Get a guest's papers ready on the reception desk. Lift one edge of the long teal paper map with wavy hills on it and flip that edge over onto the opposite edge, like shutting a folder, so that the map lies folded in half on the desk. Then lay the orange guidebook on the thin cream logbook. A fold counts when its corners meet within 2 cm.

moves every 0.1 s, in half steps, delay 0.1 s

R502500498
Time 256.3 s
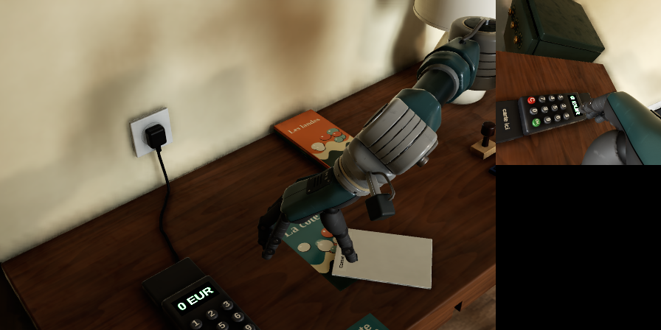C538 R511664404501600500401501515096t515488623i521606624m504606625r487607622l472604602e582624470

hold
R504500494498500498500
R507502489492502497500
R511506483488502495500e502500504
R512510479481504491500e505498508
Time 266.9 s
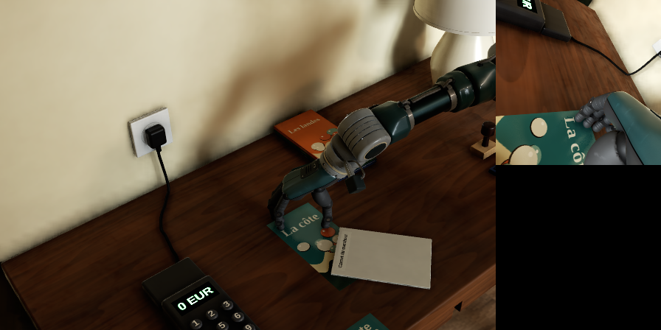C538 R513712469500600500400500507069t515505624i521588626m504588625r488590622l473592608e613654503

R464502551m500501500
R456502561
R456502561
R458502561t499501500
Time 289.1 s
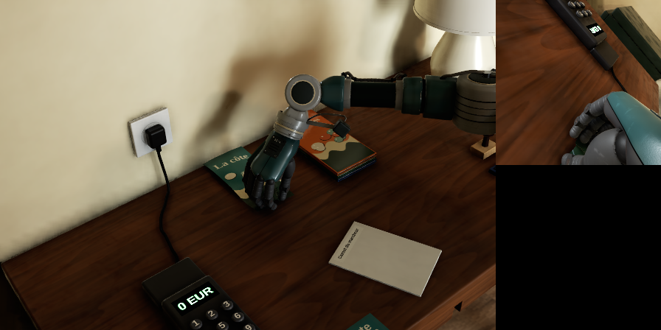C538 R500711486497600503435500424023t514524626i521561623m502563624r487565622l472568609e595659488

R509452485500520500500t503505498e526474530
R512456479498532500500t505508500e539476539
R512474477498538502500
R512490477498540500500
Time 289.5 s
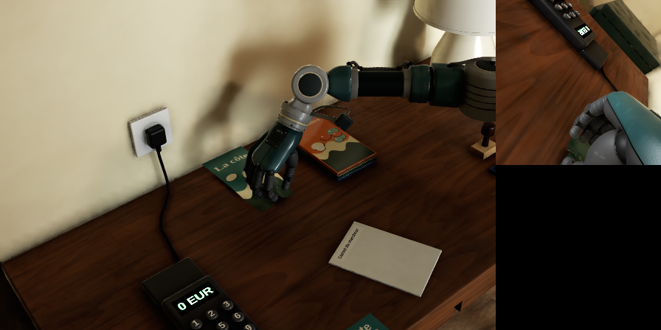C538 R501704485498600503426501433023t515524624i521561623m502563624r487565622l472568609e600655494

R510494477498540500500
R512496477498540500500t501501500
R512496477498540500500
R512496477498540500500
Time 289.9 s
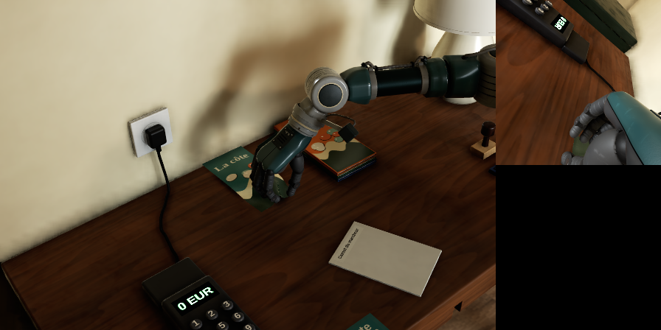C538 R504703480499600503410500456019t518528624i521561623m502563624r487565622l472568609e607653499

R512496477498540500500
R512498479498540500500e506482504
R512498477498540500500e502482502
R512498475498540500500e502482500
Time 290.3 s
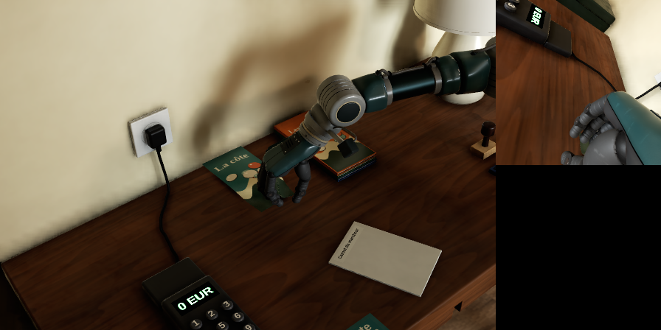C538 R506703476499600502401500485019t518528624i521561623m502563624r487565622l472568609e610648502

R514500475498540500500
R512498475498540500500
R512502475498540498500
R514502475498540498500
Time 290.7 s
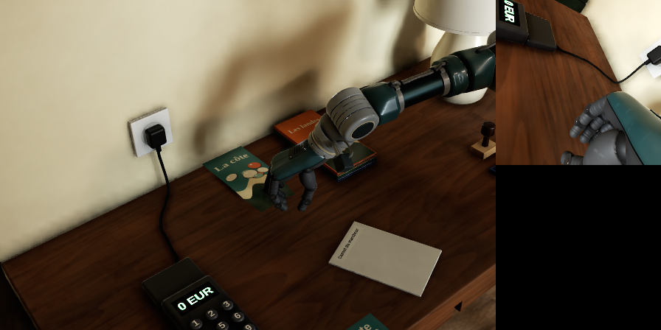C538 R508703472500600500400500510019t518528624i521561623m502563624r487565622l472568609e610647501

R516506473500540500500
R516506473500540500500
R514508471500540500500
R514508473500540500500
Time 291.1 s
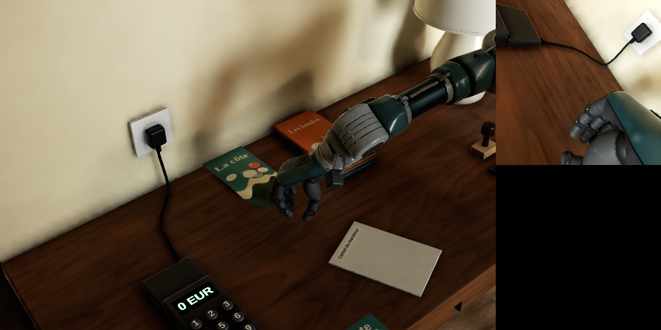C538 R511704467500600500407500537019t518528624i521561623m502563624r487565622l472568609e607646499

R516508471500540500500
R516508471500540500500e470494474
R516508469500540500500e470494472
R516508471500538500500e470502472
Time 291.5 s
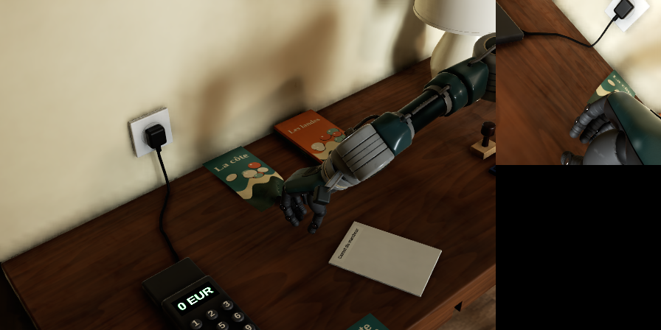C538 R514706462500600500421500561019t518528624i521561623m502563624r487565622l472568609e602646495

R514508475500534500500e474510476
R511504481500528500500e478502478
R509506485502520498500e483502481
R507502489502512498500
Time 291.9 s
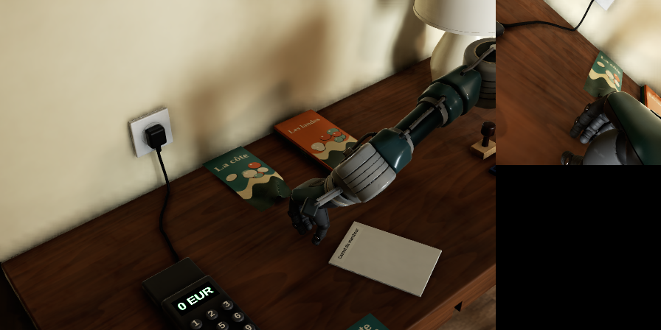C538 R516707457499600499438500578019t518528624i521561623m502563624r487565622l472568609e597646490

R504498494500506500500
hold
hold
hold
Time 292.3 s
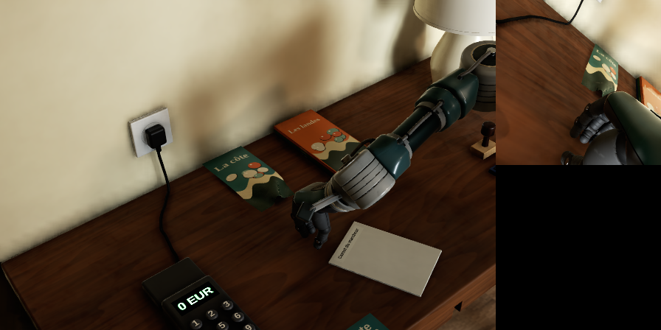C538 R517708456500600500443500582019t518528624i521561623m502563624r487565622l472568609e595647489

Ri500501500
Rt517508499i500511503m500507503r500502500
Rt539525490i502540500m500523505r499515502l498505500
Rt547544474i504567486m500556500r497546498l494519499
Rt531556460i505567474m502578478r496561489l490540489
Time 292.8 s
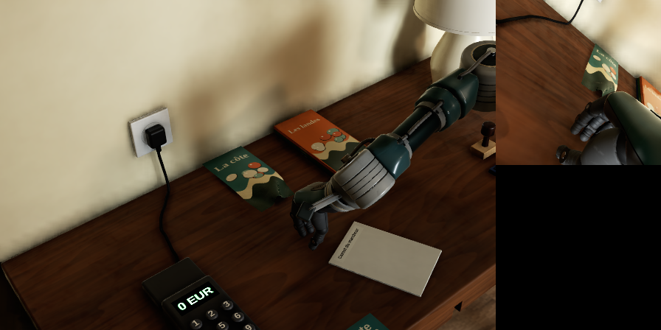C538 R517708456500600500443500582022t535535624i521574626m502571627r487569622l472568609e595647489

Rt503555456i503542477m502561477r497556480l489546479
Rt490536471i501515488r498538475l493534479
Rt490517486i501507493m501510491r499519483l498516486
Rt492505498m500506494l500507493
